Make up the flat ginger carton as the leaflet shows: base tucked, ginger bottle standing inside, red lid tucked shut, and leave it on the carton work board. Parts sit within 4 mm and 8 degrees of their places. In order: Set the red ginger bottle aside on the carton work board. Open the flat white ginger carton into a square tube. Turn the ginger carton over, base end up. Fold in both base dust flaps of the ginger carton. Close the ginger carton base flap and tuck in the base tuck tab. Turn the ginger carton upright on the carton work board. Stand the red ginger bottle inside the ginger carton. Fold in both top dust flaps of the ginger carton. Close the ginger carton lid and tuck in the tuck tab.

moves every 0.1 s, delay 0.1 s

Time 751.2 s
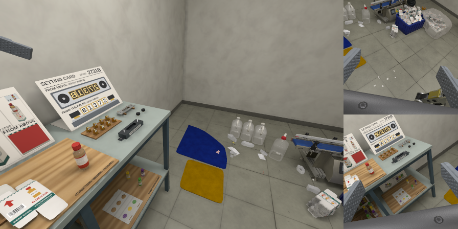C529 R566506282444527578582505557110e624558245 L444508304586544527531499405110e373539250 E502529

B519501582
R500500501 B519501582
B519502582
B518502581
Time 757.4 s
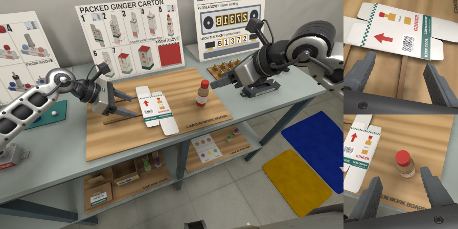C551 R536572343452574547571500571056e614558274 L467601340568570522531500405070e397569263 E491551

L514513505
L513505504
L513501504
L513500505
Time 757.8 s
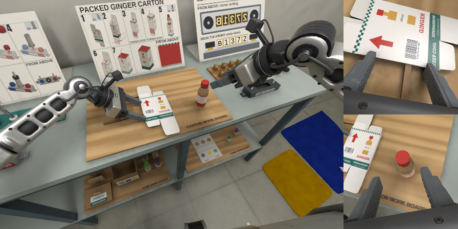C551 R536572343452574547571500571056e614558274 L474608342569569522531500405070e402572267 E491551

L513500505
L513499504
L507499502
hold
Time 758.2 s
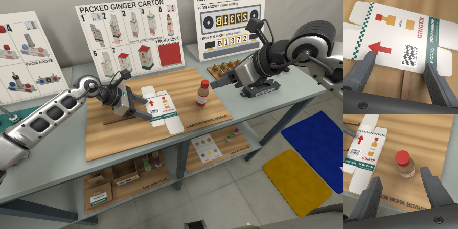C551 R536572343452574547571500571056e614558274 L479608344568570522531500405070e405572269 E491551

L500500500
hold
R499502502 L499498500500499500500
R493511510 L497487500498492500500
R486521518501500500500 L495477500497485500503
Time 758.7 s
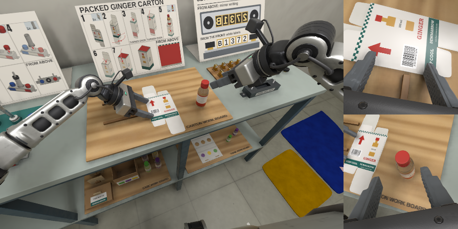C551 R536573343452574547571500571056e614558274 L479607344568570522531500405070e405572269 E491551

R483524520 L498480501496483500500
R485521518 L501488501496482500503
R489516514501500500500 L503493502496482500500
R492512509 L503494501496482499500
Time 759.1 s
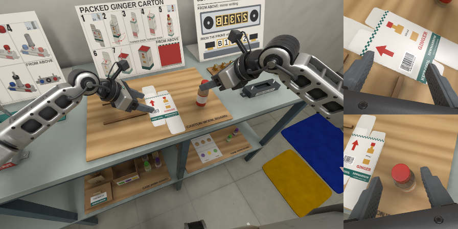C551 R529583352452574548570500571056e605566280 L478599344560572537557495418075e402570268 E491551

R496507504 L503495501496482499500
L503496501496483500500
L502498501498490500500
L501499500499497500503
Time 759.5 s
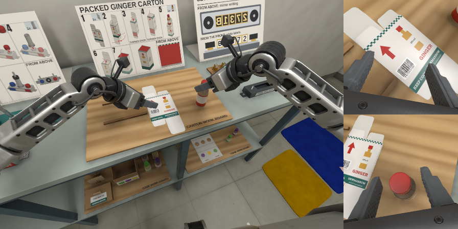C551 R527586353452574548570499571056e604567280 L480597345550573546574490434075e403571268 E491551

hold
R500500500500500500460
R500500500500500500460
R500500500500500500460
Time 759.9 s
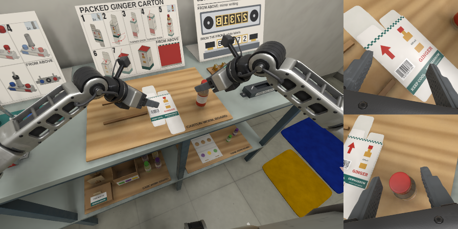C551 R527586353452574548571499571044e604567280 L480597345549574546576490436078e404571268 E491551

R500500500500500500490
R500500500500500500490
R500500500500500500490
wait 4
R499484504 L501498500499492500500
R499470510 L503497501497484500504
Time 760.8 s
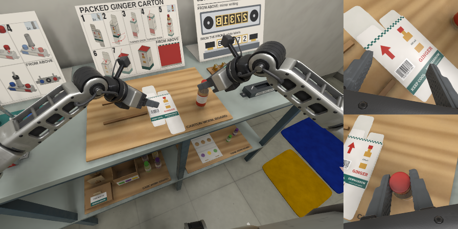C551 R527585353452574548570499571026e604567280 L480597345548574547577490437078e404571268 E491551

R497475524 L504496501496482500500
R494490537500501501500 L503496501496482500500
R493498542 L503496501496482500500
R494503540501501500500 L503496500496482500504
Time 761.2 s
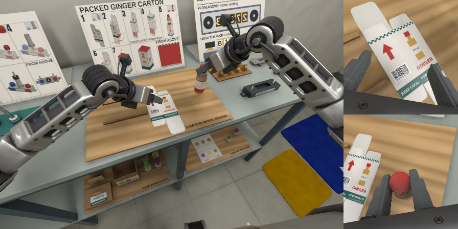C551 R526577366452574548571500570026e598565289 L481595345534577554591487461082e409573271 E491551

R496512528 L503495500496482500500
R498520514 L504496500496482500503
R500519505 L504497501496482500500
R501514501 L504497501496484500500e516496511
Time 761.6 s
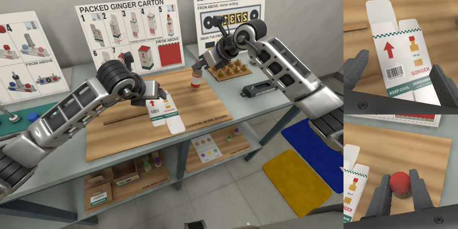C551 R524583376453573549571500570026e591565295 L483593345519580557598485489089e416574274 E491551

R500508499 L502498500498490500500e507494508
hold
hold
hold
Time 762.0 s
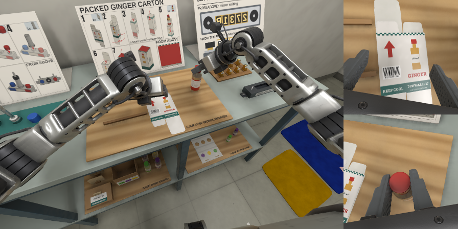C551 R524586376453573549571499570026e591567294 L483593346512582557599485502089e420573278 E491551

R500500500500500500530
hold
hold
hold
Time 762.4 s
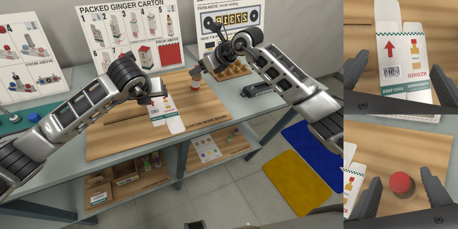C551 R524586376453573549571499570056e591567294 L483593346512582556599485502089e420573278 E491551

R502497499 L500500500499499500503
R508480492 L502499500498492500500e504492508
R515463484500499500500 L504497500497486500503e507484515
R515461477500495501500 L505496500496483500500e510481518
R511468473500491502496 L505497501496482500500e512480518
